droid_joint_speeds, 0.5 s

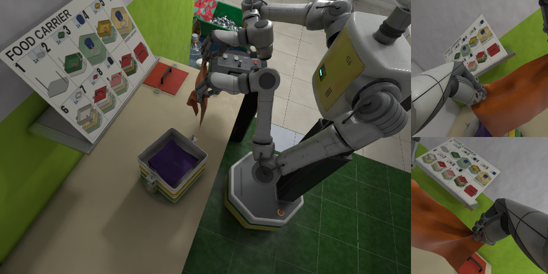R joints 55 46 -67 139 3 -102 86, 583 -106 1187, 47 0 -88, 88 0 47, 0, tips 17 39 135, 25 54 135, 7 54 136, -11 52 131. L joints 31 14 -35 134 -16 -101 39, 584 107 1187, 47 0 -88, -88 1 -47, 0, tips 17 -44 135, 25 -52 135, 7 -54 136, -11 -51 131. Torso joints 861. Base. Camera 618 697 1817, -8 -55 -83, -99 -7 14

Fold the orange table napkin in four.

[-0.07, 0.02, -0.01, -0.03, -0.06, 0.01, 0.03, 1.00, 0.000, 0.000, 0.000, 0.000, 0.000, 0.000, 0.000, 0.000, 0.000, 0.000, 0.000, 0.000, -0.02, 0.00, -0.01, -0.10, 0.08, 0.16, -0.01, 1.00, 0.000, 0.000, 0.000, 0.000, 0.000, 0.000, 0.000, 0.000, 0.000, 0.000, 0.000, 0.000, 0.000, 0.000, 0.000, 0.000]
